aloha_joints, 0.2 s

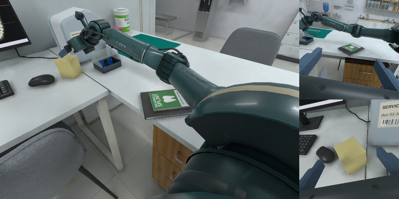R joints 77 37 -56 58 -110 45 -3, 762 -297 933, 83 26 -49, 29 -96 0, 110. L joints 29 38 -10 132 -70 62 -34, 341 63 1003, 5 -100 -7, -99 -4 -11, 110. Torso joints 232. Camera 87 -63 1169, 52 -57 -64, -74 -67 0
[0.498, 0.657, -0.172, 2.304, -1.221, 1.074, -0.585, 1.00, 1.349, 0.654, -0.981, 1.015, -1.916, 0.794, -0.057, 1.00, 0.232]

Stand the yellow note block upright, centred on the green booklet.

[0.522, 0.659, -0.173, 2.304, -1.219, 1.074, -0.565, 1.00, 1.363, 0.650, -0.982, 1.009, -1.914, 0.804, -0.057, 1.00, 0.222]
